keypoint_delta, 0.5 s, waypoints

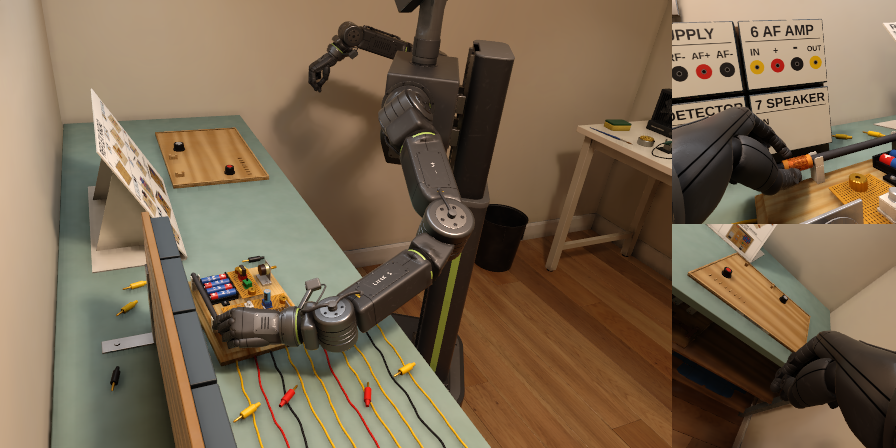R -19 498 1800, 1 100 0, -97 1 -25, 0, tips 12 49 97, 17 36 100, 4 34 97, -8 35 48, -18 34 44. L -145 631 750, -65 64 41, 76 50 42, 7, tips 13 -26 105, 13 -53 105, 6 -38 53, -8 -36 47, -18 -35 43. Base. Camera 679, 4 48 88, 100 -8 0

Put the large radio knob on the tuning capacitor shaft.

R500500500500500500500500500t497485507i505508503m499513507r499502497l500501498 L501496499505502503497496498t500504500i500496500m500501508r500501506l500502504 B500500500
